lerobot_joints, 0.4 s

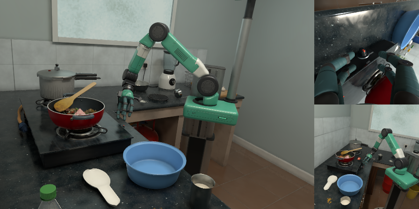R joints 89 45 113 -120 -50 4, 235 -417 103, 66 13 -74, 58 53 62, 56, tips 18 -36 147, 18 36 147, -18 36 147, -18 -36 147. Torso joints 838. Camera 1416 -43 590, -94 -16 -31, -20 97 11
{"j1.pos": 89.0, "j2.pos": 45.3, "j3.pos": 113.1, "j4.pos": -119.6, "j5.pos": -50.1, "j6.pos": 4.2, "grip.pos": 44, "thumb_x.pos": 18.4, "thumb_y.pos": -35.6, "thumb_z.pos": 146.8, "index_x.pos": 18.4, "index_y.pos": 36.3, "index_z.pos": 146.6, "middle_x.pos": -18.4, "middle_y.pos": 36.1, "middle_z.pos": 146.8, "ring_x.pos": -18.4, "ring_y.pos": -35.9, "ring_z.pos": 146.7, "t1.pos": 837.6}

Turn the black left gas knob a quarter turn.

{"j1.pos": 88.4, "j2.pos": 52.0, "j3.pos": 103.4, "j4.pos": -129.2, "j5.pos": -57.7, "j6.pos": 11.7, "grip.pos": 44, "thumb_x.pos": 18.4, "thumb_y.pos": -35.7, "thumb_z.pos": 146.8, "index_x.pos": 18.4, "index_y.pos": 36.9, "index_z.pos": 146.8, "middle_x.pos": -18.4, "middle_y.pos": 36.0, "middle_z.pos": 146.9, "ring_x.pos": -18.4, "ring_y.pos": -36.6, "ring_z.pos": 146.2, "t1.pos": 837.7}
